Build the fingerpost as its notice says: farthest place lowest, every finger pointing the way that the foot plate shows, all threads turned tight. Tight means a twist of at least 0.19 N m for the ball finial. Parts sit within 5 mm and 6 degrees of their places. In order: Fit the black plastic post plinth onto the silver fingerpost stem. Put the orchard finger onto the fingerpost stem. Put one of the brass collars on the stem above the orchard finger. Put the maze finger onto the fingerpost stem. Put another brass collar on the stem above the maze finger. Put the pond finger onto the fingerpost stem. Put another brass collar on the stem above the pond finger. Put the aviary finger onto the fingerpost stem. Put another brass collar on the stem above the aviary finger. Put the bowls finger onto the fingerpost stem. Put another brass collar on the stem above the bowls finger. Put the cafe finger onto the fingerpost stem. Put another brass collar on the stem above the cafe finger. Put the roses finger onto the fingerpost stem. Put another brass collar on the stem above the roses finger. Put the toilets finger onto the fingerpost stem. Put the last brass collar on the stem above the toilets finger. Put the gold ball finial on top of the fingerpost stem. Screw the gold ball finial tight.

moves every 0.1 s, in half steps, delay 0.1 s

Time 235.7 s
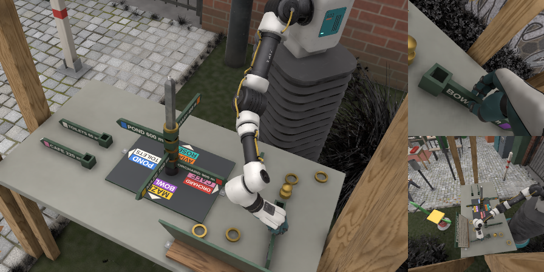C547 R570790418515599496594484471006t517542623i522564624m503564628r490540566l479539559e548725501

hold
hold
hold
Rt503526486
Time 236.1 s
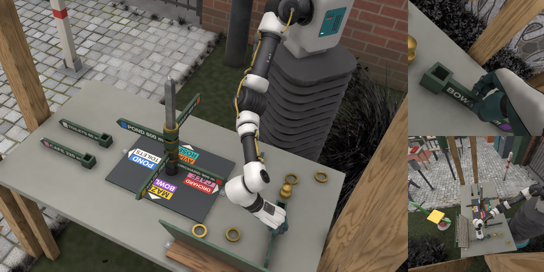C547 R570790418515599496594484471006t518543622i523565624m504564628r490540566l479539559e548725501

R501494503
hold
hold
R510478503
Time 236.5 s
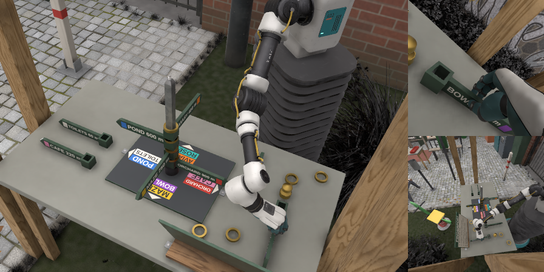C547 R570790418515599496594484471006t518543623i523565624m504563628r490540566l479539559e548725501

R516458504
R519436503499502502500
R515422501499502502500
R508414497496502503500
